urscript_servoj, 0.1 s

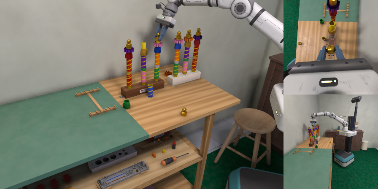R joints 21 55 42 30 76 99, 799 -168 1101, 29 40 -87, 81 -59 0, 29. Torso joints 531. Base. Camera 498 1214 1547, 24 -83 -50, -96 -28 1
servoj([0.3661, 0.9585, 0.7363, 0.5187, 1.3320, 1.7348])
rq_move(187)
set_torso([0.531])
set_base([0.000, 0.000, 0.0000])

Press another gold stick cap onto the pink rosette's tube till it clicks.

servoj([0.3672, 0.9609, 0.7484, 0.5205, 1.3196, 1.7264])
rq_move(205)
